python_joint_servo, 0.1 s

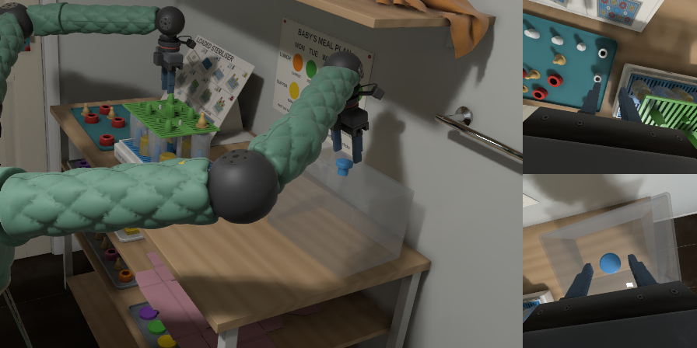R joints 107 30 -92 82 -86 87 -142, 930 -104 244, 25 6 -97, 24 -97 0, 64. L joints -32 103 45 112 104 -97 44, 622 542 190, 0 0 -100, 22 -98 0, 33. Torso joints 476. Camera 257 -1306 798, 33 85 -42, 94 -31 10
right.servo_j([1.870, 0.531, -1.605, 1.422, -1.500, 1.510, -2.486])
right.gripper.move(0.064)
left.servo_j([-0.564, 1.794, 0.790, 1.958, 1.822, -1.686, 0.766])
left.gripper.move(0.033)
torso.move(0.476)

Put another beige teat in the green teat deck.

left.servo_j([-0.545, 1.703, 0.753, 1.955, 1.744, -1.711, 0.699])
